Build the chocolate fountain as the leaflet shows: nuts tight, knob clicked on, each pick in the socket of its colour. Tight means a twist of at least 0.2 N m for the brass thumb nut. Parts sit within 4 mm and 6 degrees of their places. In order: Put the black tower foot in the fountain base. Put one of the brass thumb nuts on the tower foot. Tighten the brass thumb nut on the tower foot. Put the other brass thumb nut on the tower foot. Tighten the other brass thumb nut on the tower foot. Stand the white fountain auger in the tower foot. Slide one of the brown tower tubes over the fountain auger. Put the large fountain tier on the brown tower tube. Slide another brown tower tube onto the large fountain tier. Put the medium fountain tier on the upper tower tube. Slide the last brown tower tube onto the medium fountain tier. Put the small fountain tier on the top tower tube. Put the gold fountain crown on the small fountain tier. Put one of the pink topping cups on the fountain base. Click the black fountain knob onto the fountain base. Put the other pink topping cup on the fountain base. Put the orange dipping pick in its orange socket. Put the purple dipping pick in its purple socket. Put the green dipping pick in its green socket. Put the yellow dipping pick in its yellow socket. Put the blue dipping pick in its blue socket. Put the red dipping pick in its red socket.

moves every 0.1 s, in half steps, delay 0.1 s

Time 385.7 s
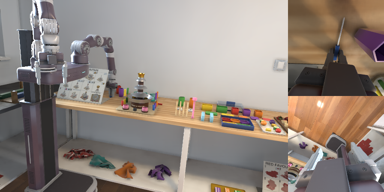C515 R402553483500600500412500452094e375456532 L435634736500600500591500458011e423513713

hold
hold
L502496499500500500497
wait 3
L499488498
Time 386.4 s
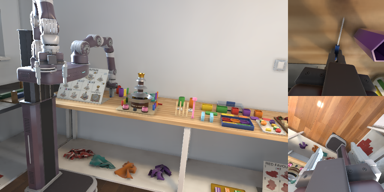C515 R402553483500600500412500452094e375456532 L435634736500600500591500458011e423512713

L499476498
L500470497500498500500
L505468496500492500500
L514464492498480501500
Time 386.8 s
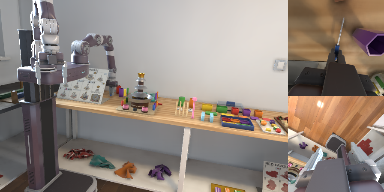C515 R402553483500600500412500452094e375456532 L435629736500600500591500459011e423509712

L521462485496468501500
L525464477494462502500
L525468470494460502500
L525472461494460502500
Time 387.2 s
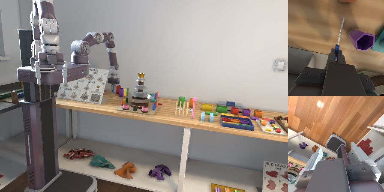C515 R402553483500600500412500452094e375456532 L440622732499600497598500481011e425503709

L525478454493462503500
L526482446494462505500
L523486436492462506500
L521490421493464508500
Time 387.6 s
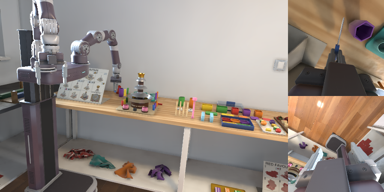C515 R402553483500600500412500452094e375456532 L444618724498600493600503506011e430498705

L516496405493466511500
L504504394494472512500
L495510389494480512500
L484514387499494511500
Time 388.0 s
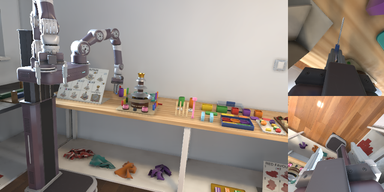C515 R402553483500600500412500452094e375456532 L447618702492599487594512532011e438495697

L476514388500506510500
L470514390502516506500
L467514396503524500500
L471510407503526495500
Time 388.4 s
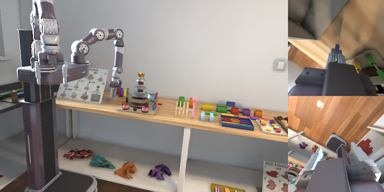C515 R402553483500600500412500452094e375456532 L443621682485598489594517529011e447496686

L479508420505522491500
L488506425506514485500
L495508427506504482500
L500512443507490484500
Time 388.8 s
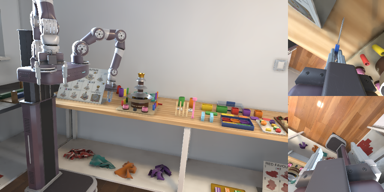C515 R402553483500600500412500452094e375456532 L439624661492600496598509515011e454498671

L504518463507480487500
L503518482505484491500
L501514494
L498508501
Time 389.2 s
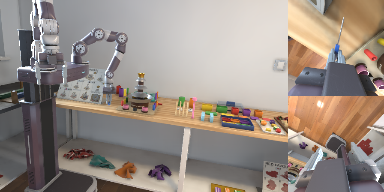C515 R402553483500600500412500452094e375456532 L440627654500600501597500525011e459503660

hold
hold
hold
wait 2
L500500503
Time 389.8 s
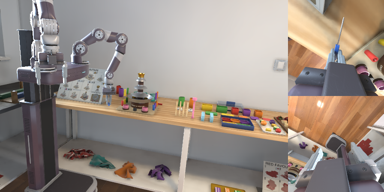C515 R402553483500600500412500452094e375456532 L440628654500600500597500525011e459504660

hold
hold
hold
L497500500
L497506500
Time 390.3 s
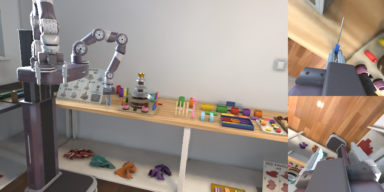C515 R402553483500600500412500452094e375456532 L440628655500600500597500525011e459504660

L498510501
L498510501
L500510500
L500510500
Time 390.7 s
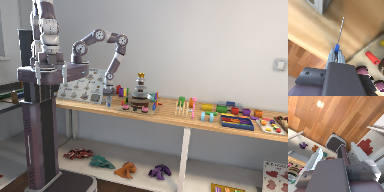C515 R402553483500600500412500452094e375456532 L440630655500600500597500525011e459506661

L497510500
L497510500
L498510501
L500510500
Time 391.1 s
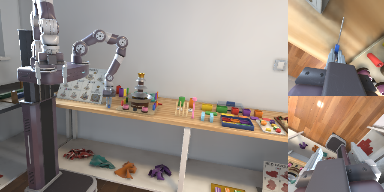C515 R402553483500600500412500452094e375456532 L440632655500600500597500525011e460509661

L500512500
L500512500
L498498501
hold
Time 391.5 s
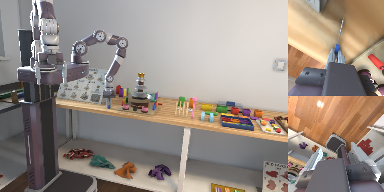C515 R402553483500600500412500452094e375456532 L440634655500600500597500525011e460511661

hold
hold
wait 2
L499500498500500500518
hold
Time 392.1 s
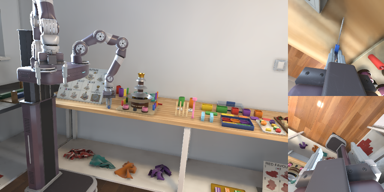C515 R402553483500600500412500452094e375456532 L440634655500600500597500525011e460511661

L498498501
hold
hold
hold
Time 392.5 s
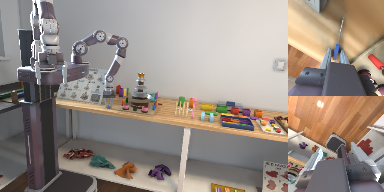C515 R402553483500600500412500452094e375456532 L440634655500600500597500525029e460511661

L499488498
L499476498500502500500
L498468501498508501500
L497468500495516504500
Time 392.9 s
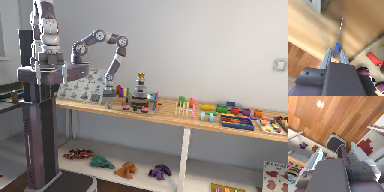C515 R402553483500600500412500452094e375456532 L440631655500600500597500524029e460508660

L497476500492524506500
L496486498492532509500
L497492500492536509500
L497492500492538509500
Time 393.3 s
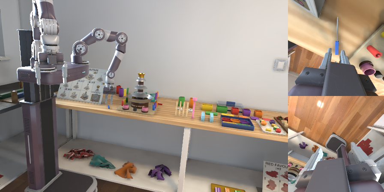C515 R402553483500600500412500452094e375456532 L439627654494600496600506504029e458503662

L497492500492538509500
L494490499492536509500
L494492499492536509500
L496492501493536511500
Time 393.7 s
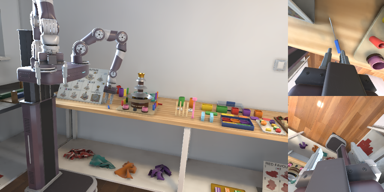C515 R402553483500600500412500452094e375456532 L439625654486599493597512477029e458501663

L496492501493536511500
L496492501493536508500
L494492499493536508500
L496492501495538509500
